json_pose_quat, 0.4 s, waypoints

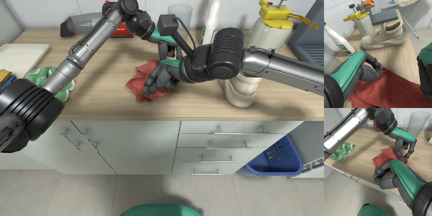R 419 36 985, -20 61 -76, 98 9 -18, 0, tips 16 47 122, 24 53 125, 6 54 124, -10 43 56, -22 42 51. L 564 -37 951, -29 -18 -94, -42 91 -5, 0, tips 16 -40 124, 23 -52 125, 8 -53 125, -10 -43 56, -22 -42 51. Base. Head 0 46. Camera 131 0 1293, 60 0 -80, 0 -100 0
{"right": {"position": [0.419, 0.036, 0.985], "rotation": [0.304, -0.656, -0.672, -0.160], "gripper": 0.000, "thumb": [0.016, 0.047, 0.122], "index": [0.024, 0.053, 0.125], "middle": [0.006, 0.054, 0.124], "ring": [-0.010, 0.043, 0.056], "little": [-0.022, 0.042, 0.051]}, "left": {"position": [0.564, -0.037, 0.951], "rotation": [0.161, 0.208, -0.963, 0.060], "gripper": 0.000, "thumb": [0.016, -0.040, 0.124], "index": [0.023, -0.052, 0.125], "middle": [0.008, -0.053, 0.125], "ring": [-0.010, -0.043, 0.056], "little": [-0.022, -0.042, 0.051]}, "base": [0.000, 0.000, 0.000], "head": [0.001, 0.801]}

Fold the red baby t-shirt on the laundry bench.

{"right": {"position": [0.423, 0.030, 0.996], "rotation": [0.282, -0.656, -0.681, -0.164], "gripper": 0.001, "thumb": [0.017, 0.061, 0.115], "index": [0.022, 0.044, 0.121], "middle": [0.005, 0.045, 0.120], "little": [-0.021, 0.041, 0.052]}, "left": {"position": [0.567, -0.018, 0.970], "rotation": [0.152, 0.245, -0.955, 0.073], "thumb": [0.018, -0.061, 0.115], "index": [0.021, -0.041, 0.120], "middle": [0.006, -0.043, 0.119], "ring": [-0.010, -0.042, 0.056], "little": [-0.021, -0.042, 0.051]}}
